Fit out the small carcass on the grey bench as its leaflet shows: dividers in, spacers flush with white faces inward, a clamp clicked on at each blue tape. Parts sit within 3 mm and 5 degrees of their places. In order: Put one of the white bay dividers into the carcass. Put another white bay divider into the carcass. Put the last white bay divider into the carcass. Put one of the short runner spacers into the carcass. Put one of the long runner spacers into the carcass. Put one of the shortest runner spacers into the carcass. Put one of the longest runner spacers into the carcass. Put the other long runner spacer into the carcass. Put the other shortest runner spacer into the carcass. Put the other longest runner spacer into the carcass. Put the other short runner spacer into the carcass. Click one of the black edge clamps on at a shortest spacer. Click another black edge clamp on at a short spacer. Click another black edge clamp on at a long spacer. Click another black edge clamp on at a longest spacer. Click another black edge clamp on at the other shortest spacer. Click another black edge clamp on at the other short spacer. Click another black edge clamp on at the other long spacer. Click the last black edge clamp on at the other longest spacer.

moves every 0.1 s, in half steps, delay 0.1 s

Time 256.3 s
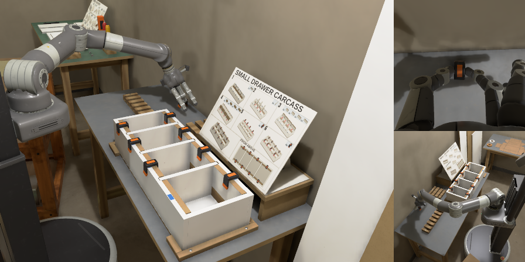C530 R487688674538591515542497409020t500478675i530617664m500521678r470617664e369603634

R486466492i500492505r500492505e477482500
R466476481i500492505r500492505e458482501
R453500473i500493504
R466520481i500493504r500494503
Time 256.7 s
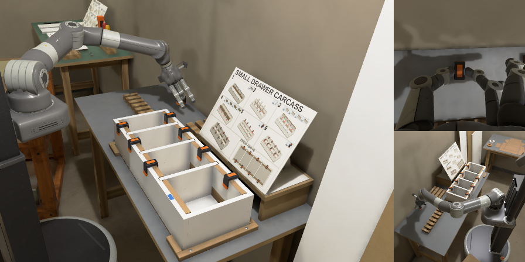C530 R483684671538591515542497409020t500478675i530607671m500521678r470606671e364600634

R486530490t500510497i500496502m500483494r500497502
R497524497t500504499i500501499m500494498r500501500
Rt500499500i500504498m500501500r500503498
Rt500498500m500502500
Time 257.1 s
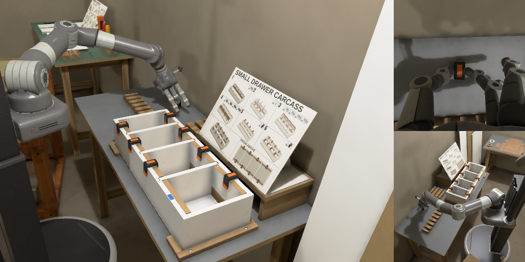C530 R479688669538591515542497409021t500477676i530601673m500521678r470603673e360600634

Rt500497500m500503500
Rt500496500m500504500
R500500500t500494500i500509494m500505500r500510493
Ri500513491m500503500r500514490
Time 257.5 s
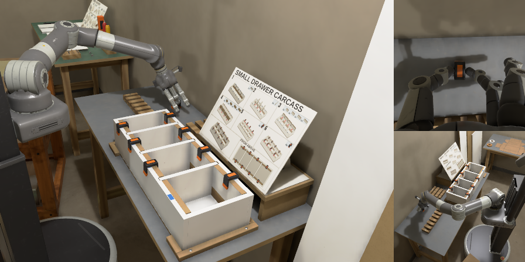C530 R478688669538591515542497409027t500474676i530605672m500525678r470604672e360601634

Ri500513491m500502500r500514490
Ri500511491r500510493
Ri500507494r500507495
Ri500505495r500505496
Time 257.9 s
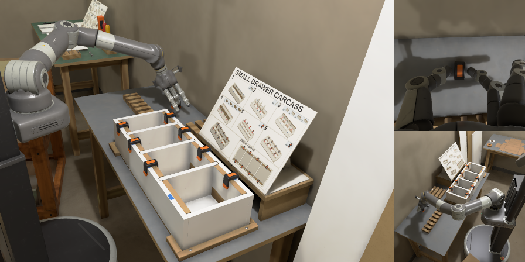C530 R478688669538591515542497409035t500470676i530619662m500528678r470620661e360601634

hold
hold
R500474500t500491500m500508500
R500450500500502500500m500509500r500502498
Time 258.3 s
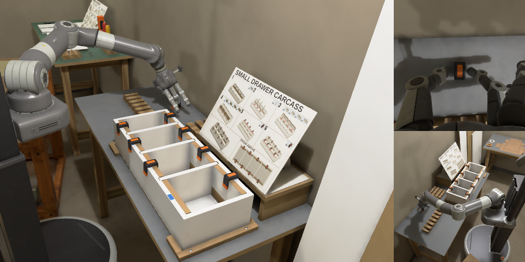C530 R478688669538591515542497409036t500470676i530624658m500528678r470623658e360601634

R500454500499510502500t500492500i500501500
R500472500498520506500
R502486501498528508500
R502494501498534508500e517528505
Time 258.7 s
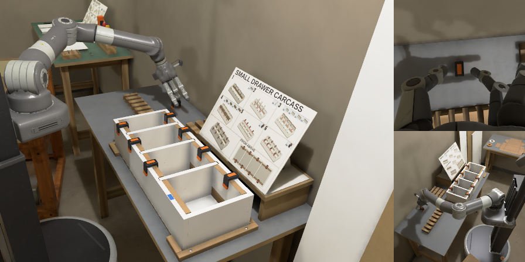C530 R478679669537592511534498406053t500461676i530625656m500537678r470623659e359597634

R501498502497536510500
R501500502497536510500
R504498501499536510500
R502496501501534511500
